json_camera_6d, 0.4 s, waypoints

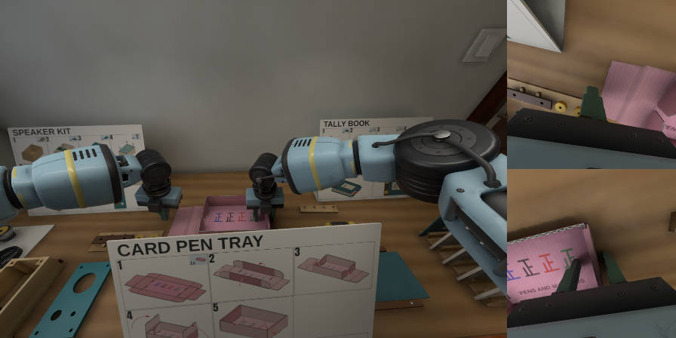R 36 164 575, 2 78 63, 100 -4 1, 43. L -291 155 556, -17 77 61, 98 11 13, 0. Base. Camera 1282, 0 -78 -62
{"right": {"position": [0.036, 0.164, 0.575], "rotation": [-0.030, -0.627, 0.778, 0.999, -0.037, 0.008], "gripper": 0.043}, "left": {"position": [-0.291, 0.155, 0.556], "rotation": [-0.031, -0.624, 0.781, 0.985, 0.114, 0.130], "gripper": 0.000}, "base": [0.000, 0.000, 0.000]}

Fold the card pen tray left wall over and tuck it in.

{"right": {"position": [0.036, 0.173, 0.583], "rotation": [-0.028, -0.625, 0.780, 0.999, -0.050, -0.003], "gripper": 0.044}, "left": {"position": [-0.289, 0.173, 0.571], "rotation": [-0.030, -0.623, 0.782, 0.985, 0.115, 0.129], "gripper": 0.000}, "base": [0.000, 0.000, 0.000]}
